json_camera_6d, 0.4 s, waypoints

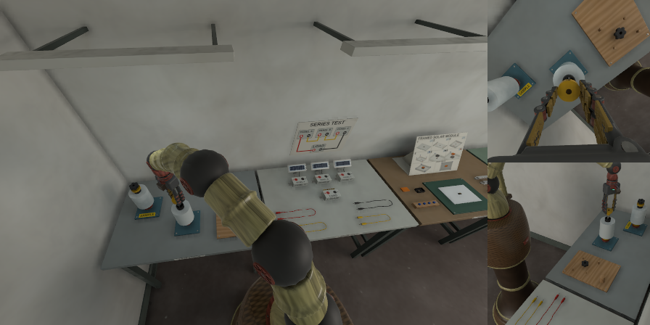R -348 182 949, 0 69 72, 86 37 -35, 47. Camera 1102, 1 -69 -73
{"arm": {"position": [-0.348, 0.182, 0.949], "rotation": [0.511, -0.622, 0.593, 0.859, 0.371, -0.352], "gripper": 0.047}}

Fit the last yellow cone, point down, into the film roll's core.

{"arm": {"position": [-0.347, 0.186, 0.953], "rotation": [0.511, -0.622, 0.593, 0.859, 0.371, -0.352], "gripper": 0.038}}
